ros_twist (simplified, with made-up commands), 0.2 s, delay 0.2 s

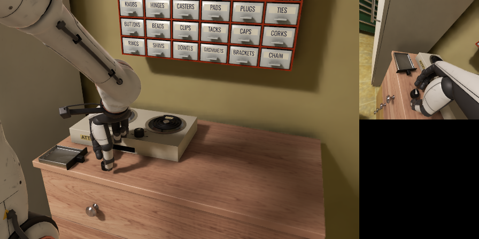R 409 285 36, -1 0 -100, 40 92 0, 42, tips 21 35 177, 34 97 178, 9 98 178, -14 57 94, -30 56 85. Base. Camera 7 -363 505, 66 61 -43, 68 -74 0

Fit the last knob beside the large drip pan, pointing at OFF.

twist: {linear: {x: -0.002, y: 0.000, z: -0.007}, angular: {x: 0.00, y: 0.00, z: 0.00}}
gripper: {position: 0.041}
thumb: {thumb_x: 0.000, thumb_y: 0.000, thumb_z: 0.000}
index: {index_x: 0.000, index_y: 0.000, index_z: 0.000}
middle: {middle_x: 0.000, middle_y: 0.000, middle_z: 0.000}
ring: {ring_x: 0.000, ring_y: 0.000, ring_z: 0.000}
little: {little_x: 0.000, little_y: 0.000, little_z: 0.000}
cmd_vel: {linear: {x: 0.000, y: 0.000}, angular: {z: 0.00}}
